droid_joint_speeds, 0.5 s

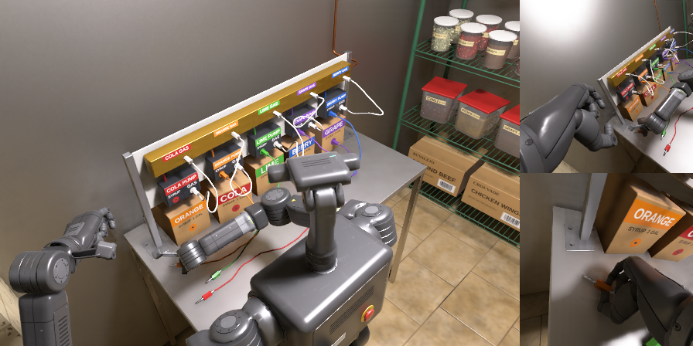R joints 73 -7 -94 74 34 -91 124, 507 119 4, 14 20 -97, 81 -59 0, 4, tips 18 33 106, 18 58 106, 6 44 63, -10 42 57, -22 41 51. L joints 68 81 -9 111 118 -81 13, 337 311 456, 21 -42 -88, -79 47 -41, 18, tips 17 -24 106, 17 -70 108, 6 -44 74, -10 -40 66, -21 -39 60. Torso joints 310. Base. Camera -333 405 1103, 61 -47 -64, -65 -76 -6

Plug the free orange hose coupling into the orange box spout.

[0.05, 0.29, 0.18, 0.69, 0.12, -0.39, 0.21, 1.00, -0.001, -0.011, 0.005, -0.001, 0.007, 0.005, 0.000, 0.002, -0.002, 0.000, 0.002, -0.002, -0.001, 0.003, -0.002, 0.01, 0.00, 0.00, 0.00, 0.00, -0.01, 0.00, 0.81, 0.000, 0.000, 0.000, 0.000, 0.000, 0.000, 0.000, 0.000, 0.000, 0.000, 0.000, 0.000, 0.000, 0.000, 0.000, -0.001, 0.000, 0.000, 0.000]
